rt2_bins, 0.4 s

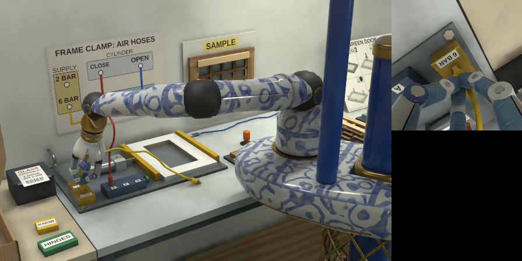R 598 307 887, 29 -1 -96, 96 -1 29, 0, tips 0 -3 146, 9 5 148, -7 7 149. Base. Camera -359 1292 1587, 47 -80 -38, -87 -50 -2

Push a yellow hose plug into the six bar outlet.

0 128 129 133 128 128 128 255 128 128 128 128 128 128 128 128 128 128 128 128
